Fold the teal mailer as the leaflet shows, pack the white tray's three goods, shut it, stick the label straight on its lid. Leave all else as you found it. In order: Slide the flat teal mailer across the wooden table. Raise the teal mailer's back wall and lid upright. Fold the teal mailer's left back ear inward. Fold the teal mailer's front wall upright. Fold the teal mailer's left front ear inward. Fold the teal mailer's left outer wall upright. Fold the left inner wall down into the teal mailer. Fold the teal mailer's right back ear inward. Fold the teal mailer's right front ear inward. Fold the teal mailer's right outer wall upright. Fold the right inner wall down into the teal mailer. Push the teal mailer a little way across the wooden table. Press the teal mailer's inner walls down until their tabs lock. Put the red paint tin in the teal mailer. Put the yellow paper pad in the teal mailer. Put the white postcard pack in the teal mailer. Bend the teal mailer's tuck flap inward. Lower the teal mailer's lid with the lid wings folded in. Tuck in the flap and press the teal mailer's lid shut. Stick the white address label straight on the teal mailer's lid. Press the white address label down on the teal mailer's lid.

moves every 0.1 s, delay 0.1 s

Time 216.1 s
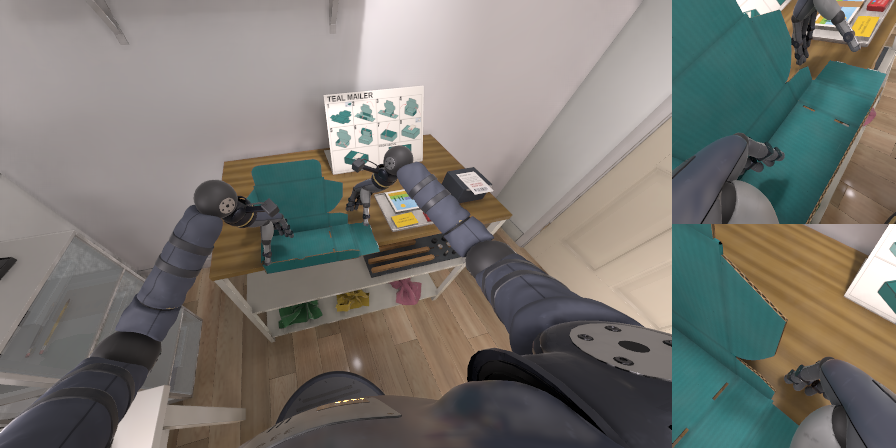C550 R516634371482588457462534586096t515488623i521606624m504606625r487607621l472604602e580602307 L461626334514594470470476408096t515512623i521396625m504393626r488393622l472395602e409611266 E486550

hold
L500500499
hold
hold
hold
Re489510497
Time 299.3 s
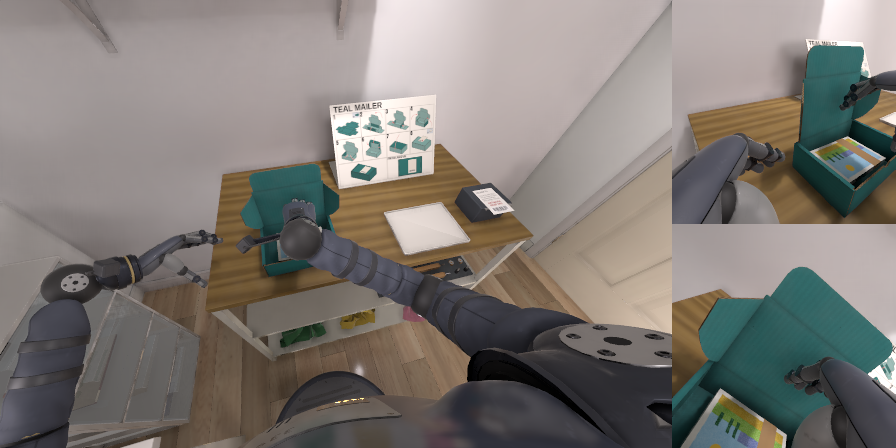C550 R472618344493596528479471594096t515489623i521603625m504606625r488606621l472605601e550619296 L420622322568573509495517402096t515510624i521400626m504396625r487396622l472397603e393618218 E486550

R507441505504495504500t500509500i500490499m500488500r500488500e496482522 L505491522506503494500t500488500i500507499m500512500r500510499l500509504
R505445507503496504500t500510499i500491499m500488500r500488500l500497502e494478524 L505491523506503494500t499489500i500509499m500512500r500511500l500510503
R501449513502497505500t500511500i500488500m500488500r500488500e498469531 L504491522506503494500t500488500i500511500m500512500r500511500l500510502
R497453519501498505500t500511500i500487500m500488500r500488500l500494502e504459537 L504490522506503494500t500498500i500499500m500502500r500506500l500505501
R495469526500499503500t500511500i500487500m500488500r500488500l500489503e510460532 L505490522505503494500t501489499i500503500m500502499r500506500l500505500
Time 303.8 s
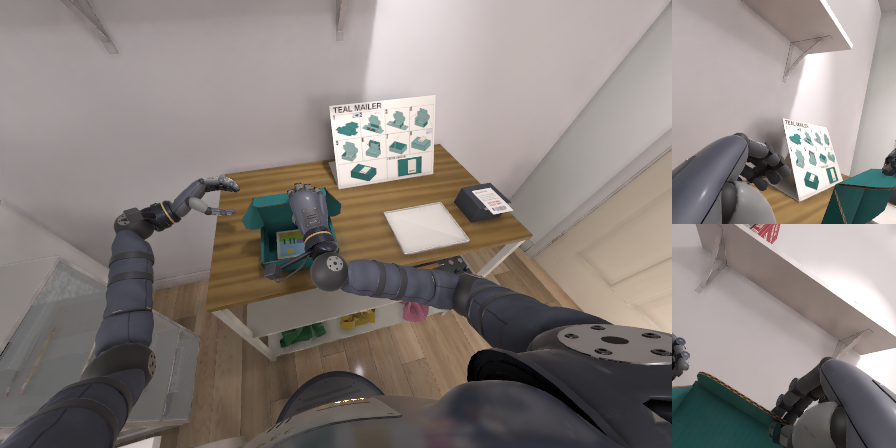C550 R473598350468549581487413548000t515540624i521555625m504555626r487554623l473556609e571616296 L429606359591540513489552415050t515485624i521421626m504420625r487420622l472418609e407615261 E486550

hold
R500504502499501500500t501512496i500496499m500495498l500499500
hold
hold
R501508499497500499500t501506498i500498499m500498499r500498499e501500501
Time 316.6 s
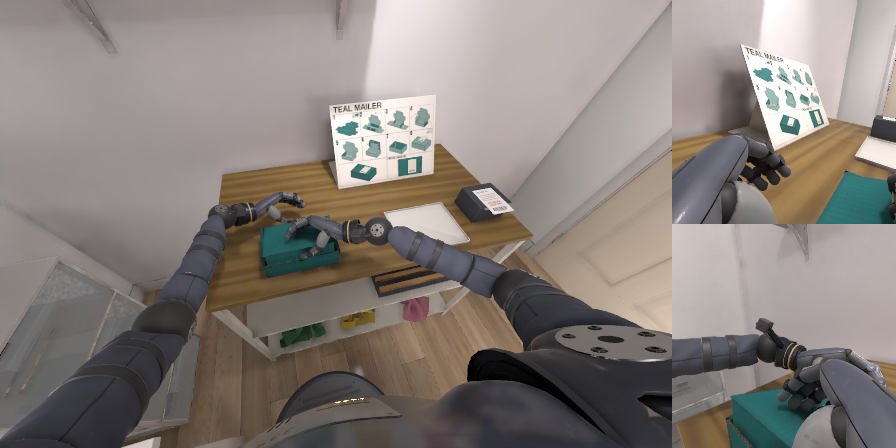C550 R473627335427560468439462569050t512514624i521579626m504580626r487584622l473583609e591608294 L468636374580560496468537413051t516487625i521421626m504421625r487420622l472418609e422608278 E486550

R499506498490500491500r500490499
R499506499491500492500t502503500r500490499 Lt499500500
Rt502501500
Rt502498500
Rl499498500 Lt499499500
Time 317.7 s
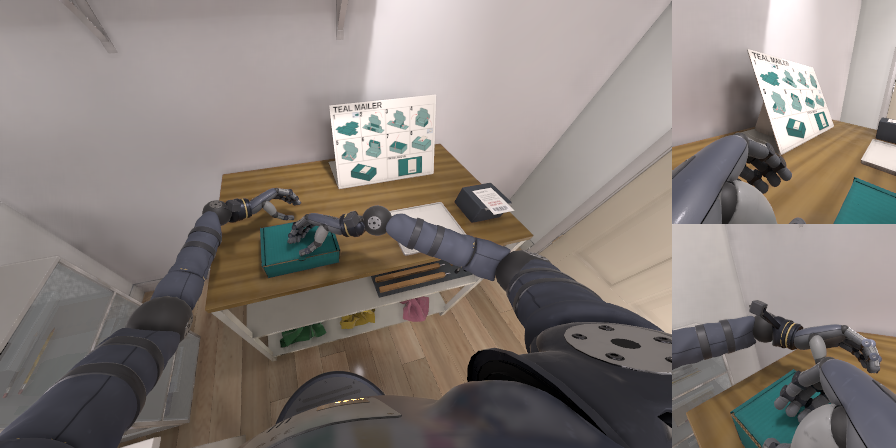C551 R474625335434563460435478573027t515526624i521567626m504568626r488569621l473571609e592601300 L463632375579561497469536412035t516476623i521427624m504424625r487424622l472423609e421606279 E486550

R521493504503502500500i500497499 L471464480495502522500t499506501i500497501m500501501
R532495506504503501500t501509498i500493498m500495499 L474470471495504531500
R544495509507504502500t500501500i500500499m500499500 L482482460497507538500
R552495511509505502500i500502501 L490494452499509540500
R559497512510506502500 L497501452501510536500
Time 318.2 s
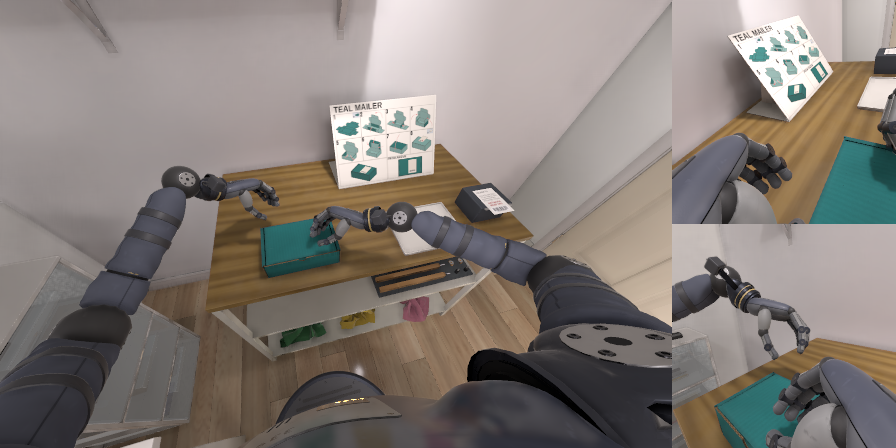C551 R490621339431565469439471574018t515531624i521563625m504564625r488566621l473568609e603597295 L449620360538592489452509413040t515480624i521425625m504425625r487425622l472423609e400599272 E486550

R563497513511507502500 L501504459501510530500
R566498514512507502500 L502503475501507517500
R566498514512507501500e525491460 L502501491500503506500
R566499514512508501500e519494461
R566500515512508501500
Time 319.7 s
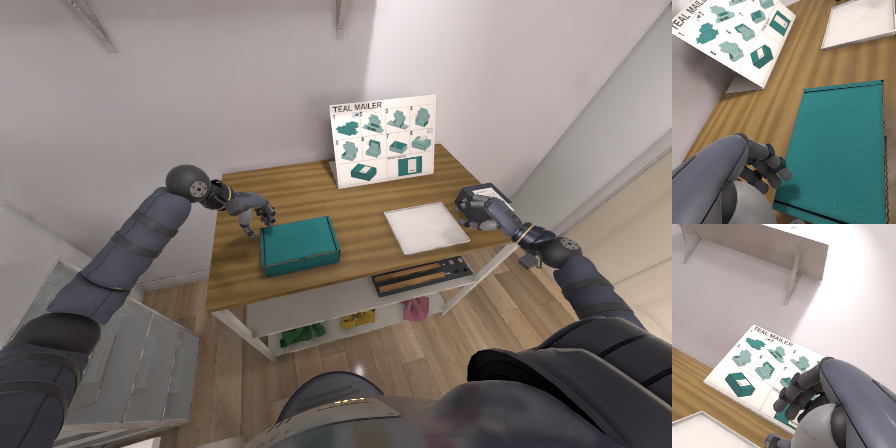C550 R594621358450564558474425561021t515529624i521565626m504565626r488566621l473568609e617603241 L447621346502599488442491419040t515481624i521425625m504425626r487425622l472423609e392595269 E486550

R558516490511525492500
R555515495508520494500
R550513503505512497500
R545511512502506498500e503503525
R539508522e512495535
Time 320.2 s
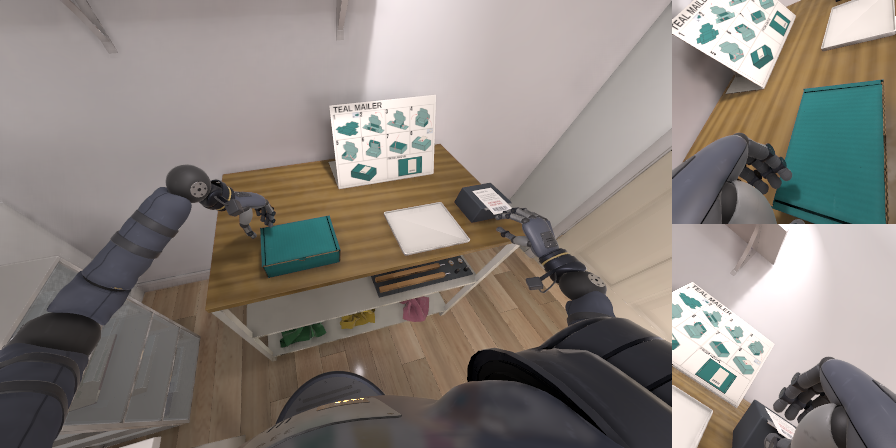C550 R625628356480557580487418555021t515529624i521565626m504565626r488566621l473568609e604615234 L447621346502599488442491419040t515481624i521425625m504425626r487425622l472423609e392595269 E486550

R532506526e512493539
R518503518
R505501507
hold
hold
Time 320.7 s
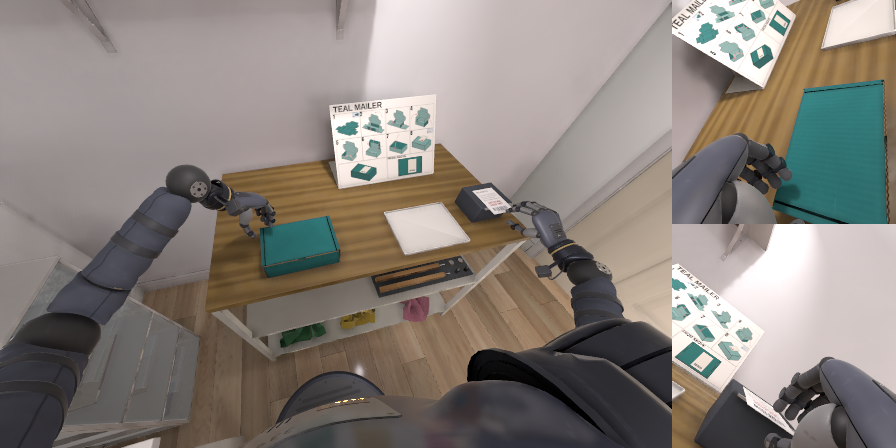C551 R636630365481557580487418556021t515529624i521565626m504565626r488566621l473568609e609613248 L447621346502599488442491419040t515481624i521425625m504425626r487425622l472423609e392595268 E486550

R498501506
R497502514
R496502520
R495501520
R496501513
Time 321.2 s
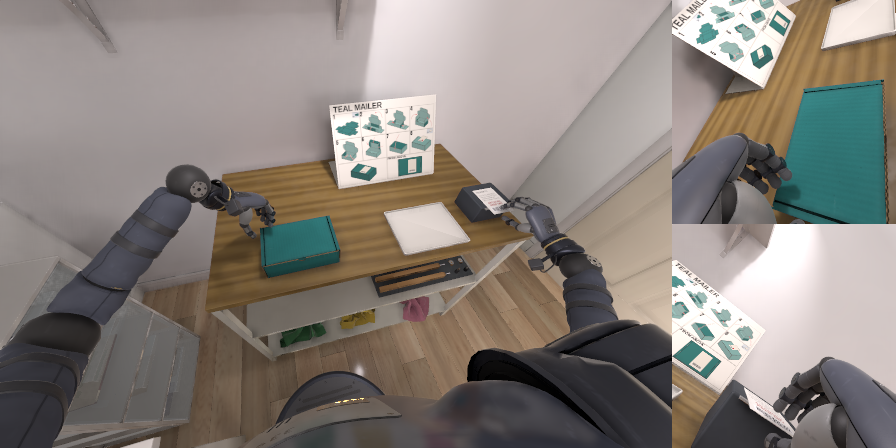C551 R634631371481557580487418556021t515529624i521565626m504565626r488566621l473568609e608613253 L447621346502599488442491419040t515481624i521425625m504425626r487425622l472423609e392595269 E486550

hold
hold
hold
R500499500t500505500i500493500m500494500r500495500l500495500
R500499500
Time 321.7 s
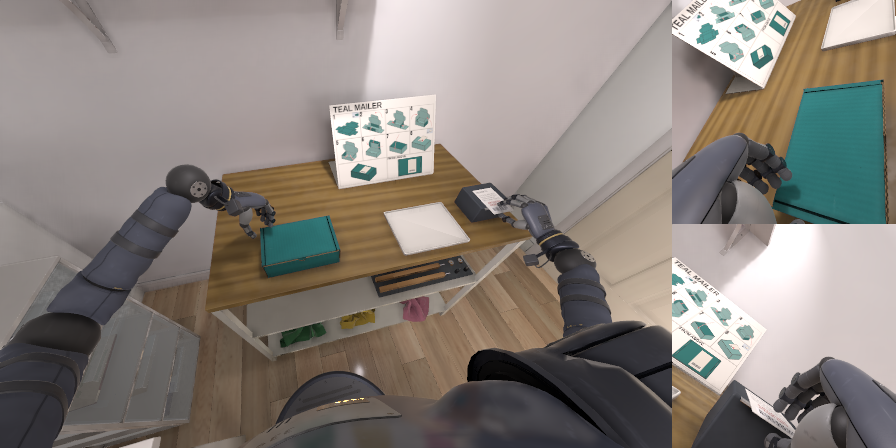C550 R634631373482557580487418556021t515529624i521565626m504565626r488566621l473568609e608613256 L447621346502599488442491419040t515481624i521425625m504425626r487425622l472423609e392595269 E486550

R500498499t500505500i500493499m500494499r500495500l500494500
Rt500504500i500493499m500494499r500495500l500494500
R500498499t500504500i500494500m500495500r500495500l500494500
Rt500504500i500495500m500495500r500495500l500494500
R500498500t500505500i500496500m500495500r500495500l500494500
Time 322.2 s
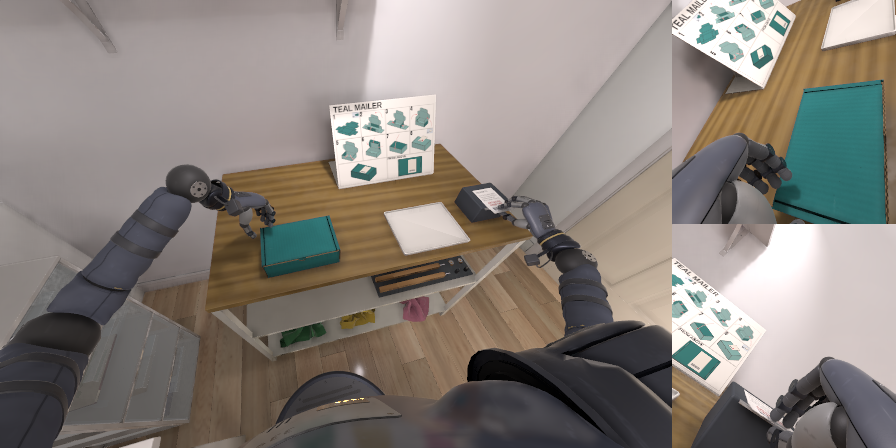C550 R634630373482557580487418556004t515536624i521554626m504555625r488557622l472558610e608613256 L447621346502599488442491419040t515481624i521425625m504425626r487425622l472423609e392595269 E486550

R500498499t500503500i500498500r500495500
Rt501507497i500495498m501499499r500493500l500494500
R500500500t501515494i499490496m501497498
Rt502520491i499487494m501495497
Rr501496498
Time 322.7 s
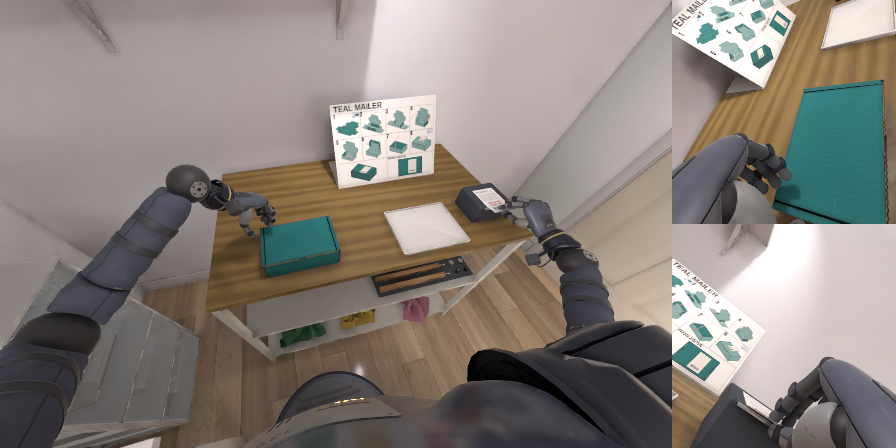C550 R634630373482557580487418556000t515539624i521552626m504553625r487550622l472550610e608613255 L447621346502599488442491419040t515481624i521425625m504425626r487425622l472423609e392595269 E486550

R500500500t502519492m500495497
R500495500
R499488502m500495498
R499480504i498488495e510491497
R498475506e512488498
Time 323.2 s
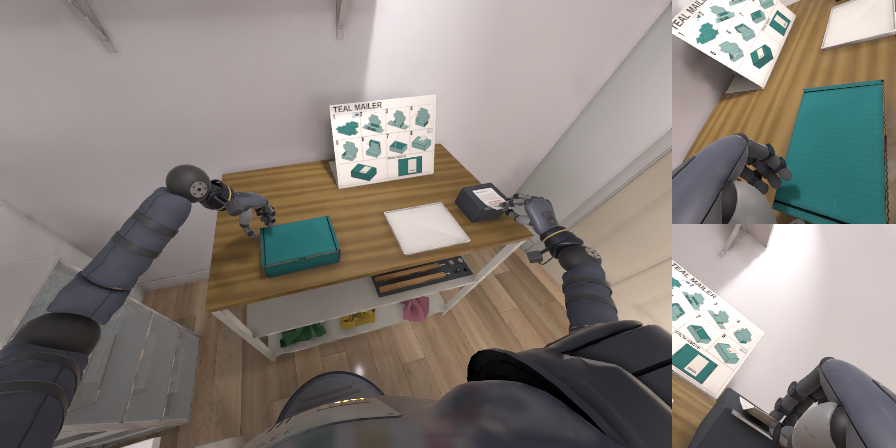C551 R633626373482557580487418556000t515541623i522551625m504552624r488549621l472550610e609612255 L447621346502599488442491419040t515481624i521425625m504425626r487425622l472423609e392595268 E486550

R497470509e512487500
R497466512t502516494i499487495e513486503
R496462513e515483503
R494461511e516481502
R493470507e512485500
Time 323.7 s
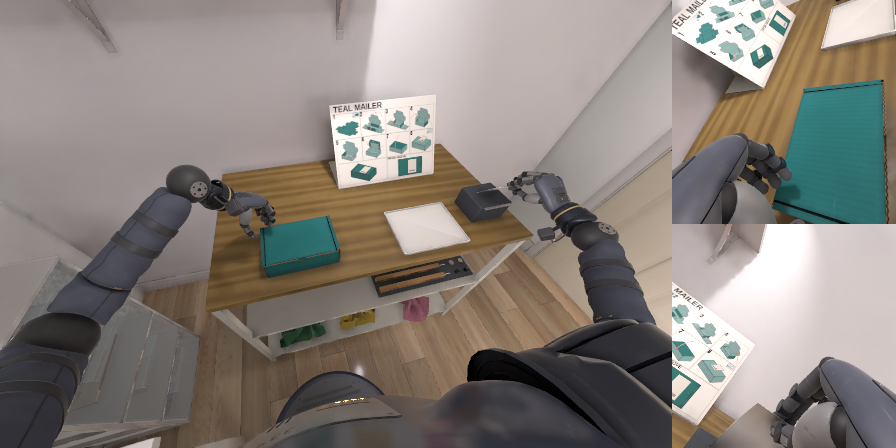C551 R632609379482557580487418556000t515542623i519552626m504552625r488546620l472550610e616605255 L447621346502599488442491419040t515481624i521425625m504425626r487425622l472423609e392595268 E486550

R492482503e507491499
R486493500e502498494
R478497497e500501490
R467500493e499503484
R458500490e500501482
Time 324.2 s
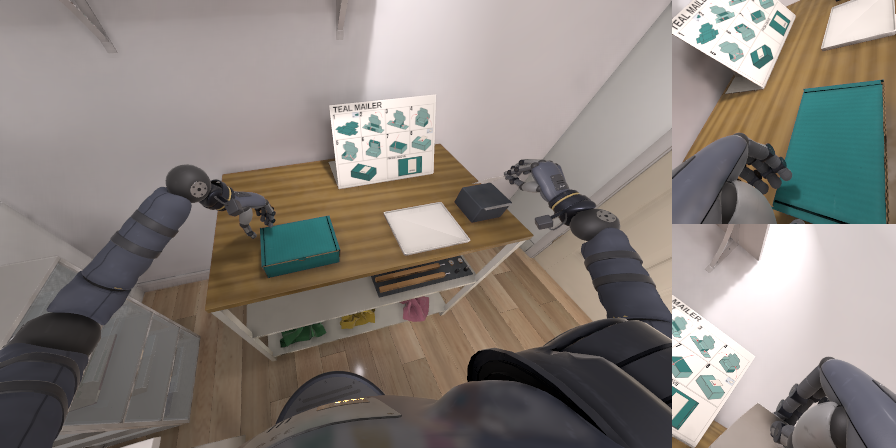C551 R624602380482557580487418556000t514542623i519552626m504552625r488546620l472550610e619601253 L447621346502599488442491419040t515481624i521425625m504425626r487425622l472423609e392595268 E486550

R449500487e502498480
R442500486500499500500e505493482
R436500485
R433500484
R431500483t503515494i501486494e513478504
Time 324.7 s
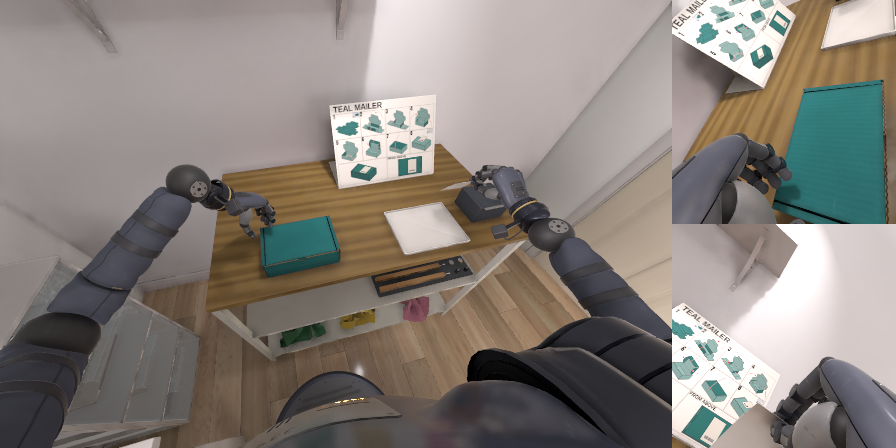C550 R594602372481557580486418556000t514542623i519552626m504552625r488546620l472550610e622597244 L447621346502599488442491419040t515481624i521425625m504425626r487425622l472423609e392595269 E486550

R430499483501499501500
R431500484
R432500484500499500500e502494531
R432500483e493509533
R432500482e480528531
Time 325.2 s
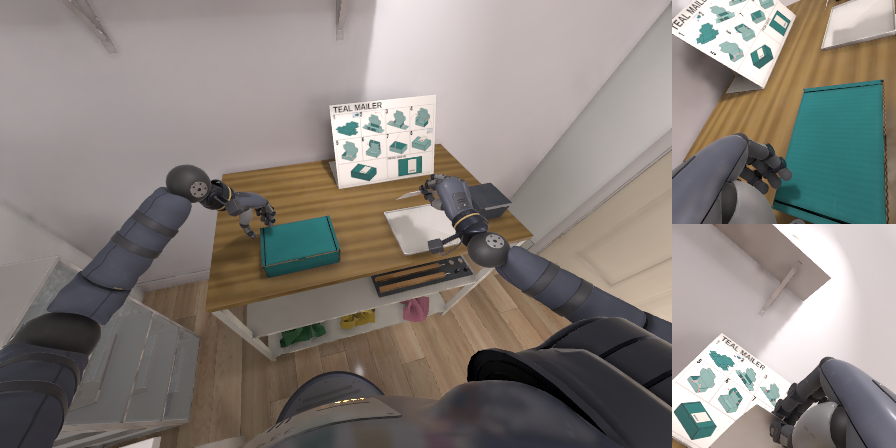C550 R556602363480557580486418555000t515541623i521551626m504552625r488546620l472550610e626590252 L447621346502599488442491419040t515481624i521425625m504425626r487425622l472423609e392595269 E486550

R431501482e467543527
R431501482e456549524
R430501482i499488495m500494497e446551521
R430500483e439548518
R433500483e437540514
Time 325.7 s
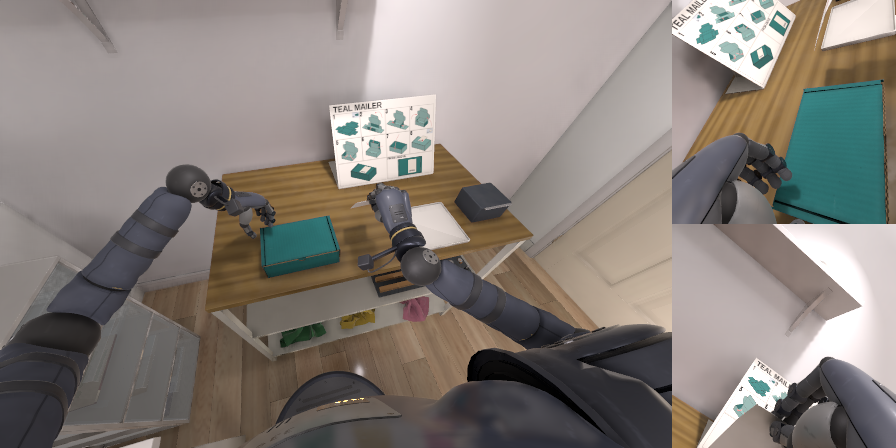C550 R519602354480557580486418555000t515541623i522551626m504552625r488546620l472550610e607612266 L447621346502599488442491419040t515481624i521425625m504425626r487425622l472423609e392595269 E486550

R438501484e439532510
R443504485e443525505
R447507486e447519500
R450510487
R455511488
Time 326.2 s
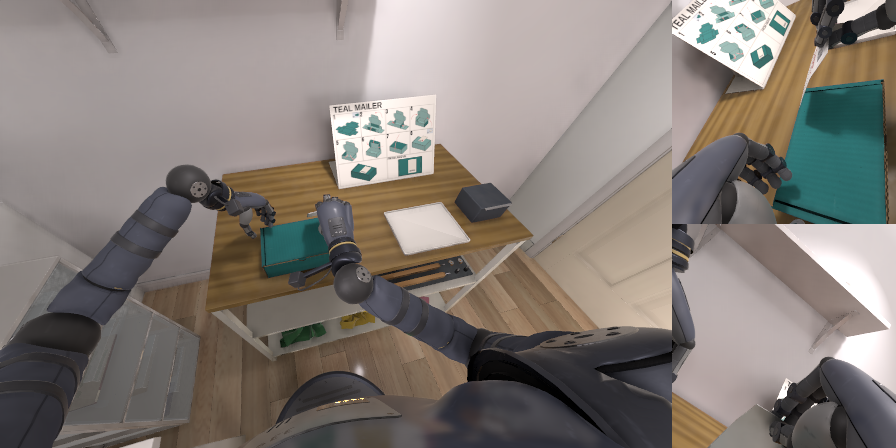C550 R488605346480557580486418555000t516541623i522551626m503552625r488546620l472550610e574628270 L447621346502599488442491419040t515481624i521425625m504425626r487425622l472423609e392595269 E486550

R472507492
hold
R501501500
hold
hold
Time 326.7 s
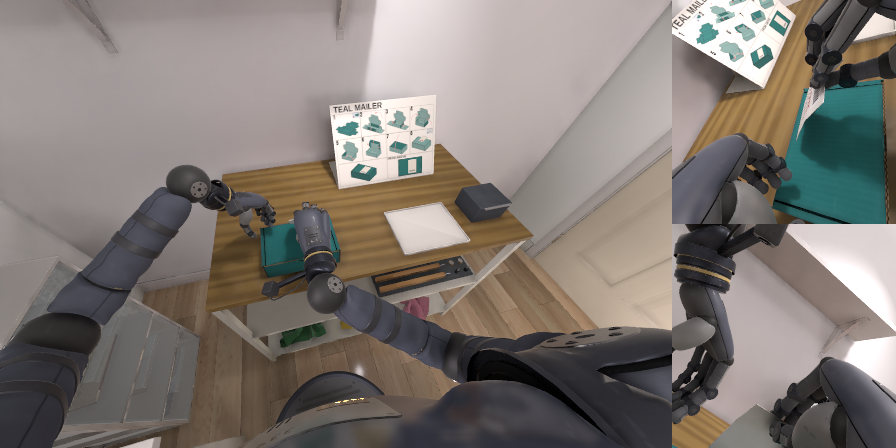C550 R478607343480557580486418555000t516541623i522551626m503552625r488546620l472549610e563631269 L447621346502599488442491419040t515481624i521425625m504425626r487425622l472423609e392595269 E486550

hold
R498509499500501500500 L502501501
R497519498500503500500 L505503501
R498523496t502515494i498487494m501493496 L506503501
R499522495500501500500 L506503501
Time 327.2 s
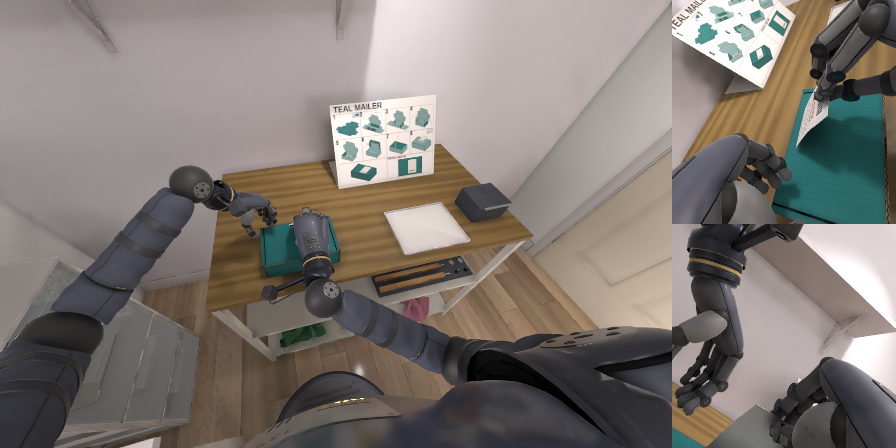C550 R477612343482557580487418556000t516541623i522551626m503552625r488546620l472549610e562632267 L449622346502599488442491419040t515481624i521425625m504425626r487425622l472423609e393596269 E486550

R501522494 L506503502
R502521493 L506504501
R503520492 L506504501
R502519492 L505503501
R501512495 L503502501
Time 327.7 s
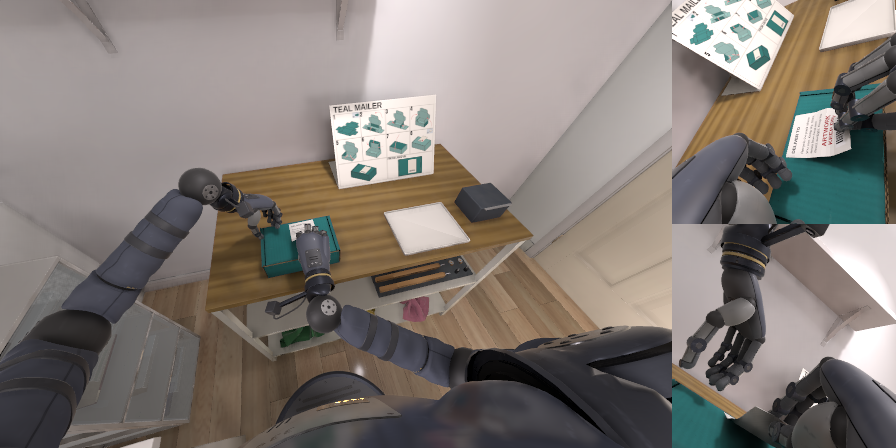C550 R478624339482557580488418556000t516541624i524550625m503552625r488546620l472550610e565632262 L452624347502599488442491419040t515481624i521425625m504425626r487425622l472423609e395597270 E486550

hold
hold
hold
R500499501t501508497i497493497m501497498 L521501503
R499498502t500501500i500499500m500499500 L541504506
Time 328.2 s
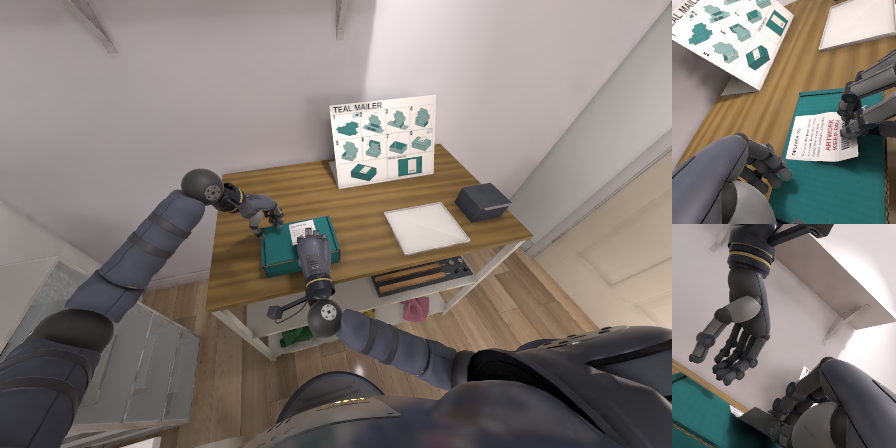C550 R478626338482557580488418556000t516541623i524550625m504552625r488547620l472549610e566633261 L453624347502599488442491419040t515481624i521425625m504425626r487425622l472423609e395597270 E486550

R500497503t500499500i501502500m500502500r500502500l500502500 L546507507
R500497503t500497500i501503500m499503500r500503500l500503500 L538511505
Rt500496500i501506501m500504500r500505500l500505500 L524514503e514504507
R499499500t499492500i500511500m500508500r500508500l499511500 L512517501
R500499499t499491500i499508499r500508500l500510500 L504513500
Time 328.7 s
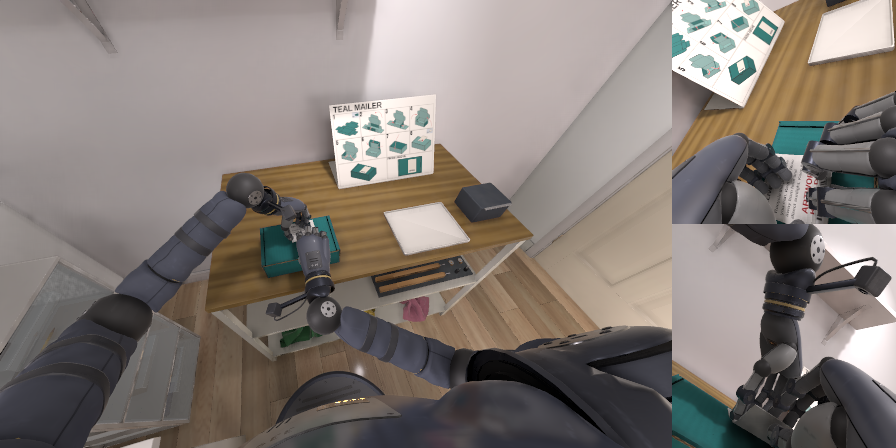C550 R478624339482557580488418556004t516537624i525556626m503556625r488551620l473554610e565632262 L471629350502599488442491419040t514481624i521426625m504427625r487425622l472423609e406599277 E486550

R500498499t499492500i498505499r499510501 L502513498499501500500t501500500m500497501
R501498498t499496500i497502500l500505500 L501511499i500498500m500495501
R501497497 Lm499494502
R501497497t499502499r500502500 Lt501498500m499493502r500498500
R501496497t499504499r500501500 Li500496501m499492503
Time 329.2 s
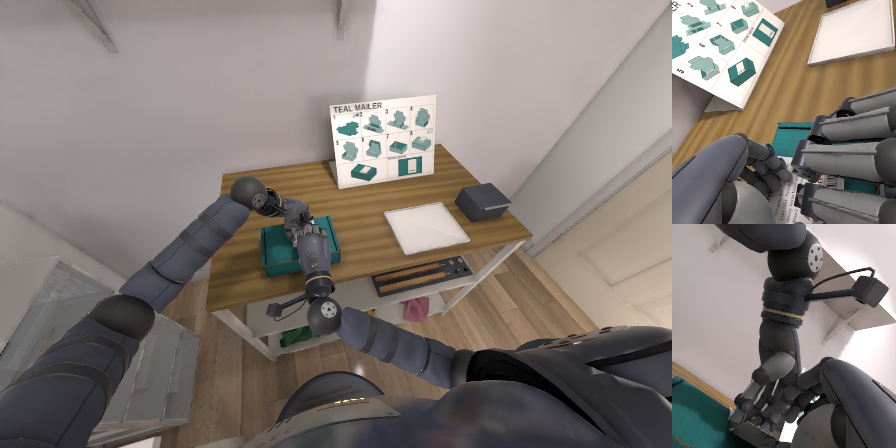C550 R478624339483557580488418556024t515523625i521563625m503562625r487562621l472565610e566633262 L473631351502599490442493419039t515483624i521428625m504429624r487426621l472423609e407600278 E486550

R501496496t499506499 Lm500491503r500497501
R501496496t499507499 Lt501497500i500495501m500490503
R501495496t499508498 Lm500489503r500497501
R501495496t499508498 Li500494501m500489503
R501496495t500509498 Lt501497501m500488504
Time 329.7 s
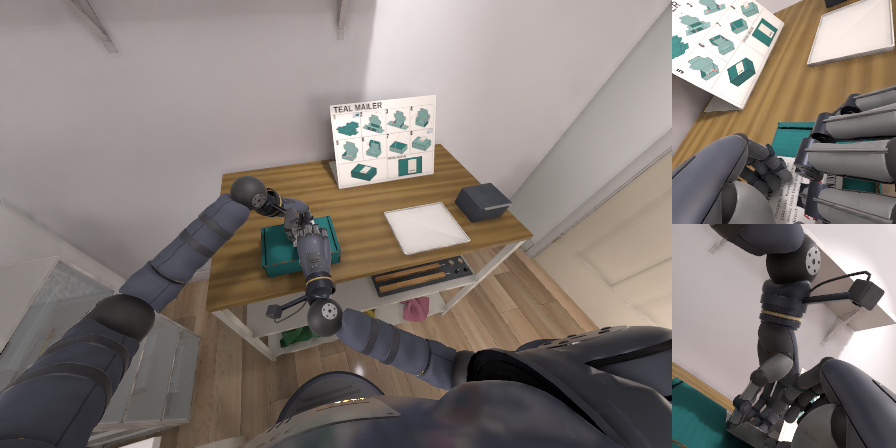C550 R478623338483557580487418555023t515525625i521563625m503562625r487563621l472565610e566633262 L473630351502599489442492419040t515482624i521427625m504428624r487425621l472423609e408600278 E486550

R501496494t500509498
R502496494t500509498 Lt501496500i501494501m499487504
R502499494t500504499 Lt500499500
R502502496t500499501 Lt500501500m499487504
R502502496 Lm500486504
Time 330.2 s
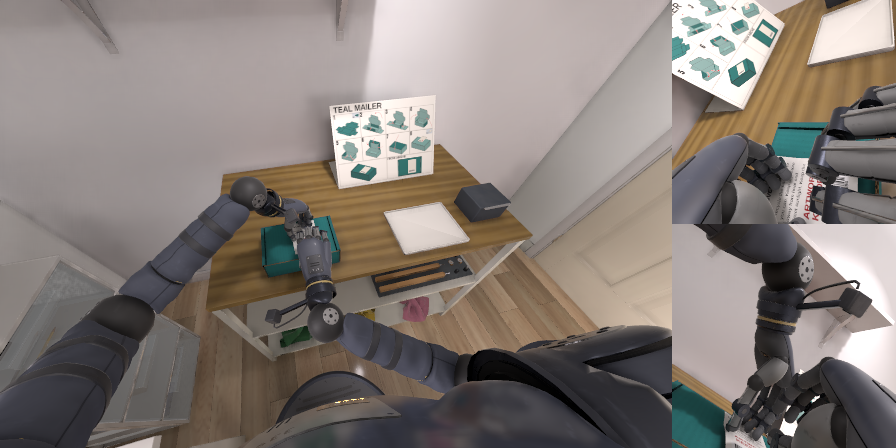C550 R479622335482557580488418555014t515534623i521563625m503562625r487563621l472565610e567633261 L472630351502599490442493419038t515479625i521425626m504427624r487424622l472423609e407600278 E486550

R502502495t500498501
R502502495 Lt500501499m500485504
R502502497 L500511500
Lm500484504
Lr501500500
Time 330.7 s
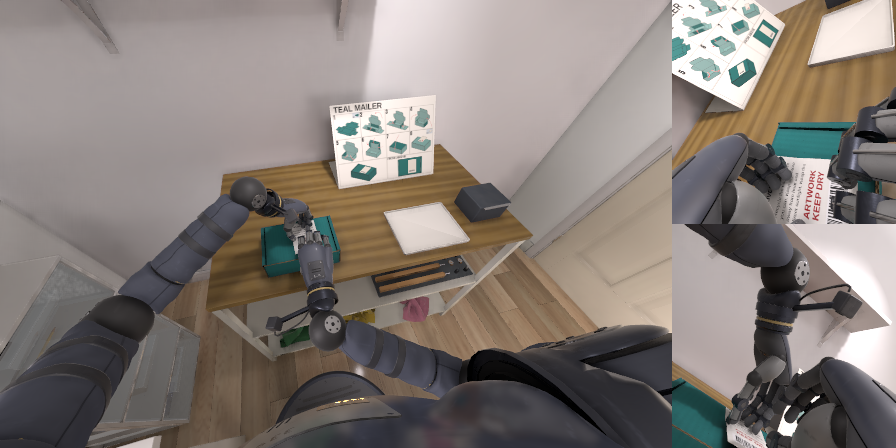C550 R480622332482557580488418555016t515532624i521563625m503562625r487563621l472565610e568633258 L472630351502600490442493419040t515481624i521425626m504427624r487423622l472423609e407600278 E486550

R500501503
Li500496500m500483504r500501500
hold
R500501503 Lm500482505
R500502505 Lm500481504
hold
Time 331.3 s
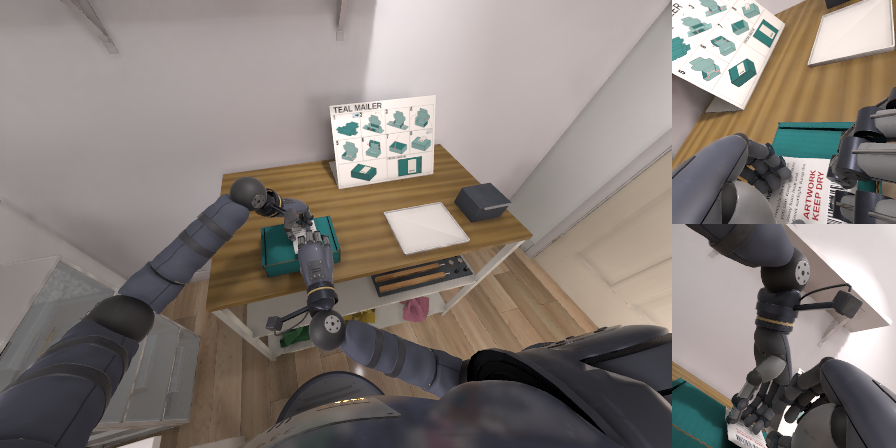C550 R480622332482557580488418555016t515532624i521563625m503562625r487563621l472565610e568633258 L472630351502600490442493419041t515481624i521423626m504427624r488424622l472423609e407600278 E486550

Li500499500
Lm500480505
hold
R501501502 Li501500500m500479505
R504500498 L500508501i500501500
R507498493 L500505502i500502500m500478504
R510498495 L499504506i499502500m500478504
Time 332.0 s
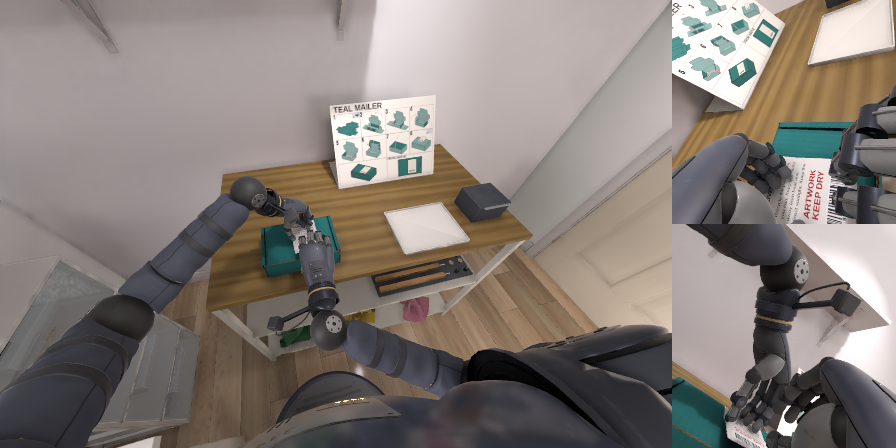C550 R481622331482557580488418555016t515532624i521563625m503562625r487563621l472565610e569633258 L472630351502599490442493419041t515481624i521423625m504426626r488424622l472423609e407600278 E486550

R513498500 L498506509
R521498506 L499507503
R528499509 L501508492m499486502
R532500512 L503508483m499488501
R533499512 L506509477m500492501
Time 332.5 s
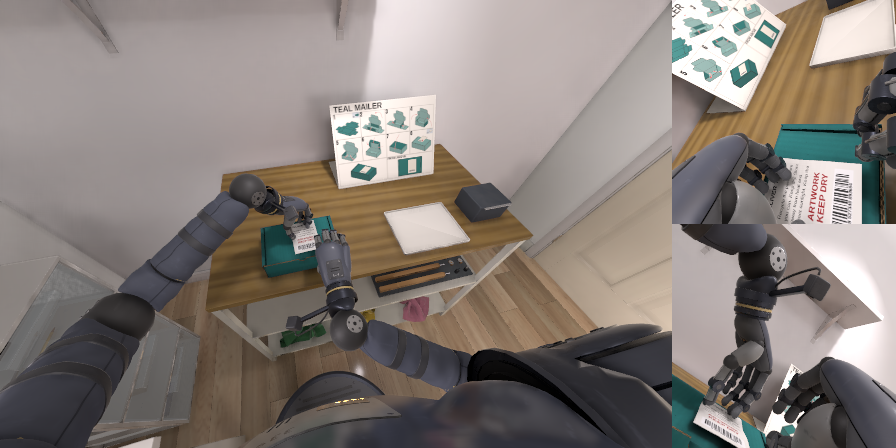C550 R491621332482557580487418556016t515531624i521563625m503562625r487563621l472565610e578630256 L473629351502599490442493419046t515481624i521425625m503414627r488424622l472423609e408600278 E486550

R534498514 L507510474m502499501
R534499516 L506509473m502505501
R535500519 L505509473m503509501
R534499520 L505510473m502512500
R526499516 L505510474m502516500
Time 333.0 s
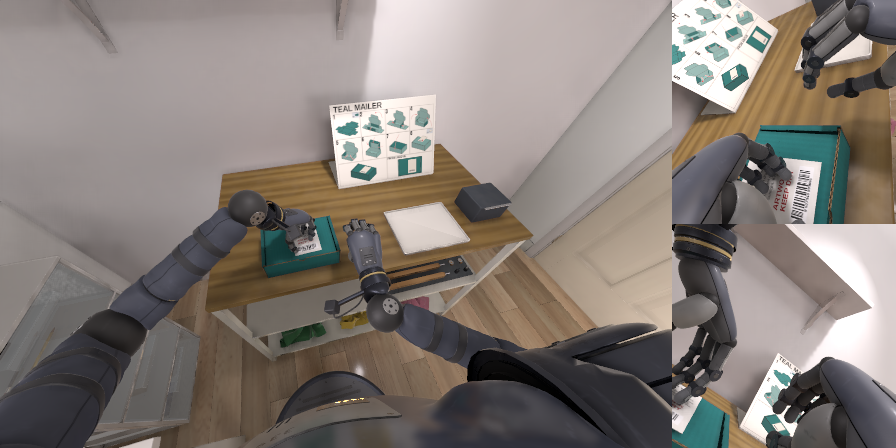C550 R510620340482557580487418556016t515531624i521563625m503562625r487563621l472565610e595622258 L476629339503600491442495419049t515481624i521425625m503409627r488424622l472423609e404603272 E486550

R515500510 L504509477m502517499
R506500504 L501508481m501518498
L499507487m500513498
L499506493
hold
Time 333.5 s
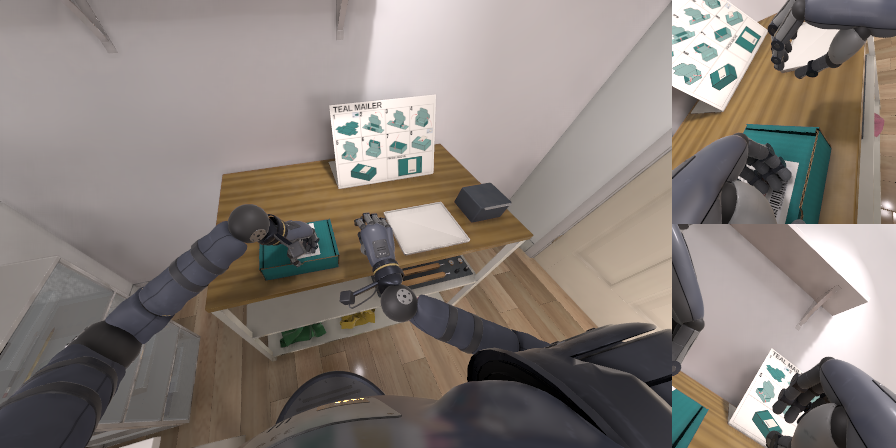C550 R516620344482557580488418556016t515531624i521563625m503562625r487563621l472565610e602617260 L478631330502599490442493419039t515481624i521425625m505430624r488424622l472423609e403606268 E486550

Lm500500501
Li501501500m500495501r500501500
Lm499493501
Lm499492501
Lm499492501
R500500499 Li500501500
Lm500493502
Lm500493502
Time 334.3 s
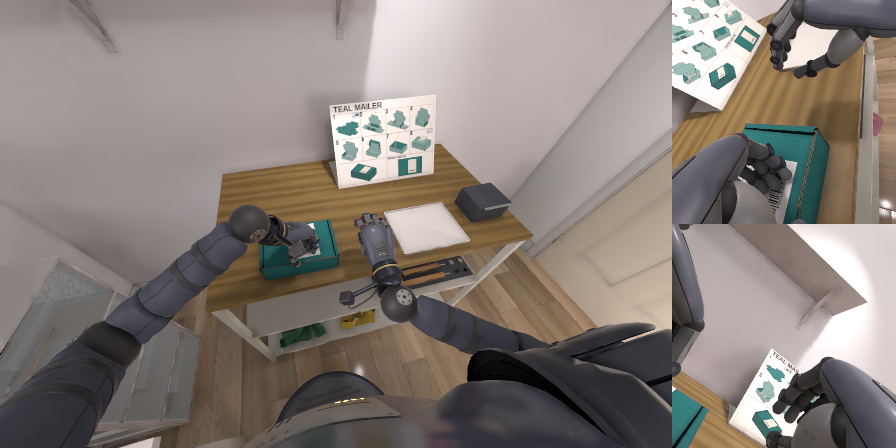C550 R515620343482557580488418556016t515531624i521563625m503562625r487563621l472565610e602617260 L478631330502599489442492419040t515481624i521425625m504427624r487424622l472423609e403606268 E486550

Lm500493502
Li500501500
R502500501t500494500i500506500m501507500r500506500l500506500 L499502499t500507500i500495500m500485502r500494500l500494500
R506498504t500485500i500514500m501515500r500511500l500512500 L498493499t500515500i500484500m501474501r500489500l501487500
R510495507t500479500i500521500m500520500r500517501l500517500 L495485499m501474501r500485499
R512494508m500516500l501513500 L490480497i500491500m500487499r500490500
R512494508r500511500 L481480493i500499500m500504500r500496500l500498499
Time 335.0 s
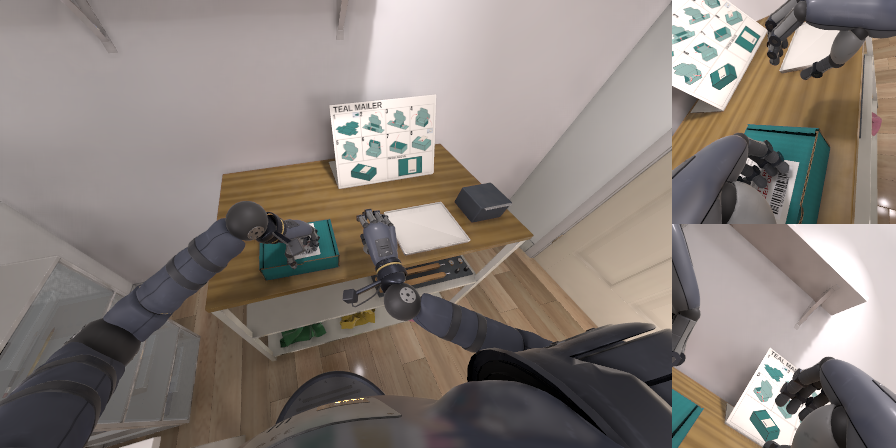C550 R518619345482557580488418556043t515518624i521576626m504576625r487574622l472577610e604615260 L477628329502599488442491419070t515493624i521412626m504404626r487414622l472410609e402605269 E486550

R511494507i500502500l500505499 L467480488m500509500
R511493507 L453481484
R511494506 L443483481
R509495505l500501500 L445487481
R505497503 L468493488
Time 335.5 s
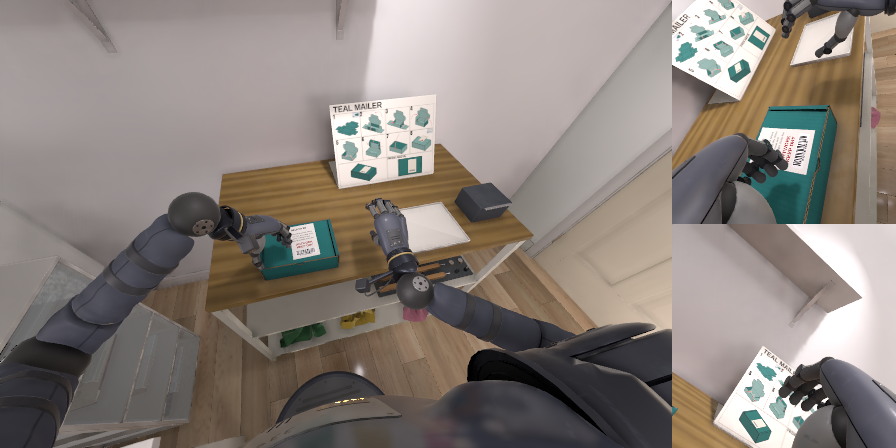C551 R524615349482557580488418556060t515509624i521584626m504585625r487585622l472587609e610610262 L457618322502599488442491419071t515496624i521411626m504410625r487410622l473412609e387598260 E486550

hold
L501500501
R501501501
hold
hold
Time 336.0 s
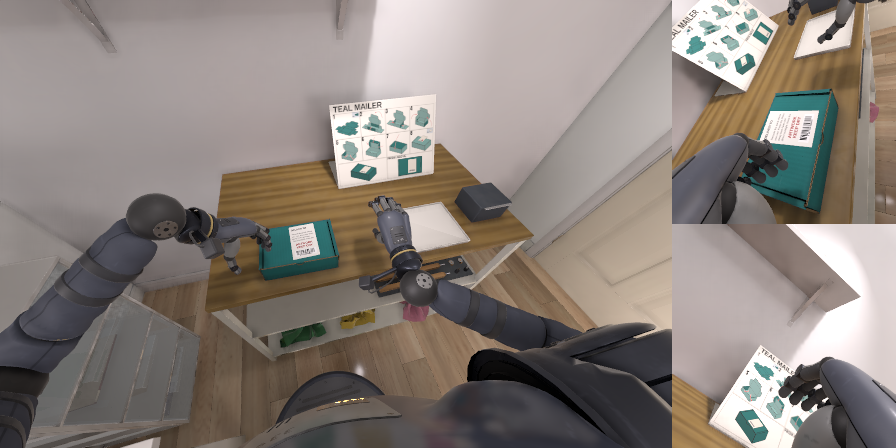C551 R525615350482557580488418556060t515509624i521584626m504585625r487585622l473587609e610609262 L449616319502599488442491419071t515496624i521411626m504410625r487410622l473412609e381596254 E486550

R500500499
hold
hold
hold
L512505519
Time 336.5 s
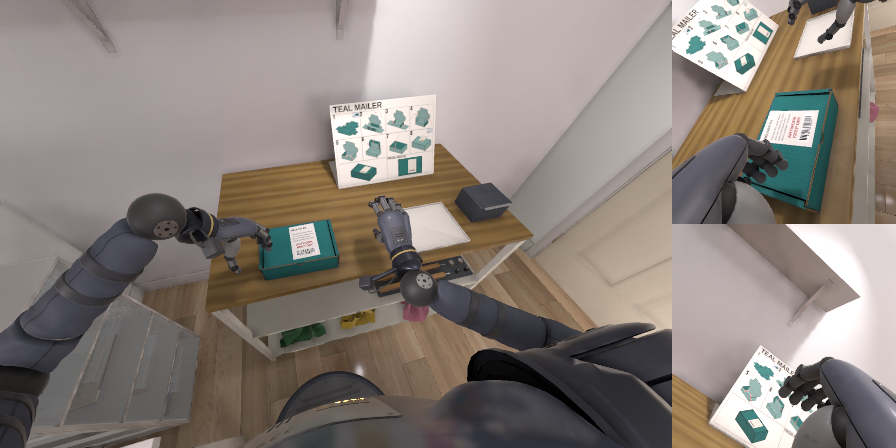C550 R526615349482557580488418556060t515509624i521584626m504585625r487585622l473587609e611609263 L449616320502599488442491419071t515496624i521411626m504410625r487410622l473412609e382596254 E486550

L525509538500501500500
L532512547500502500500
R501501501 L532513546500502500500
L528513539501502500500
L523513532
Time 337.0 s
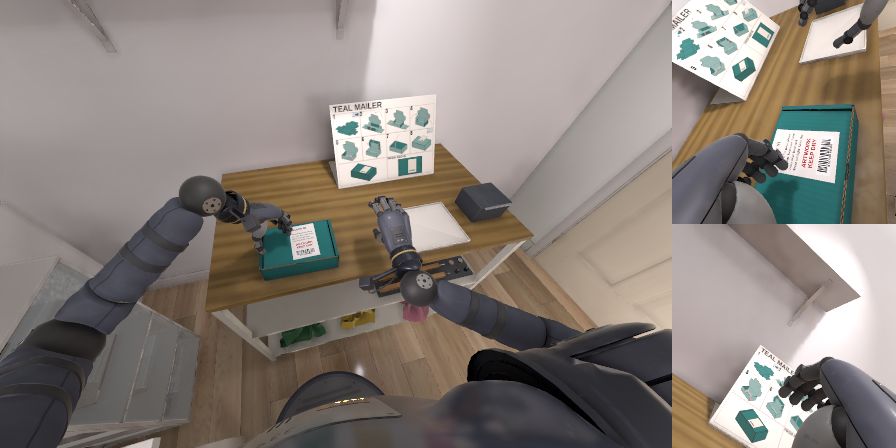C551 R525615349482557580488418556060t515509624i521584626m504585625r487585622l473587609e611609262 L461620337502599487440490421071t515496624i521411626m504410625r487410622l473412609e395598269 E486550

L518515525
L514516519
L509515513
L506513507
L502511503
